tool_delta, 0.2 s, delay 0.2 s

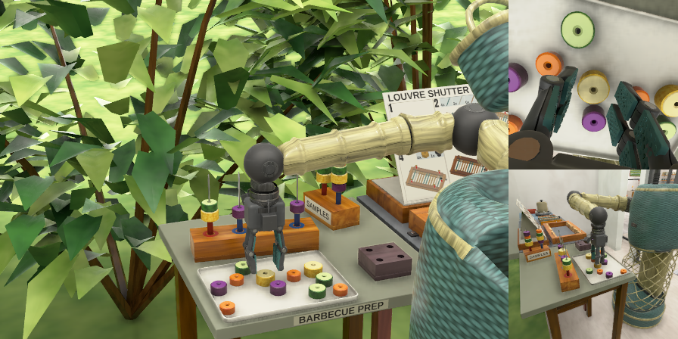R 14 831 1646, 0 100 0, 97 0 23, 48. Camera 891, 0 35 94, 100 1 0

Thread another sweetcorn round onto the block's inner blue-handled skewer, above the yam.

R498501503500499500500
